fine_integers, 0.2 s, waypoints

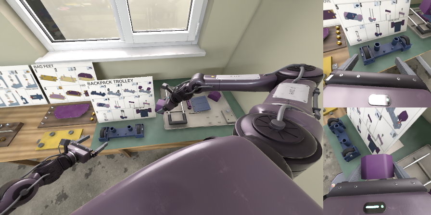R 470 -243 161, 45 36 -82, 63 -77 0, 88. L 465 173 126, 51 -61 -60, -77 -64 0, 110. Base. Head -30 54. Camera 118 -37 711, 51 -29 -81, -50 -87 0
46961,-24320,16081,-26536,-9471,-8384,8819,46532,17314,12641,22833,-10626,11352,11000,0,0,0,-5253,9436

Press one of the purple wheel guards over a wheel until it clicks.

47100,-18493,15810,-25387,-11375,-8009,7846,46525,17312,12644,22830,-10626,11352,11000,1,0,-3,-5234,9435
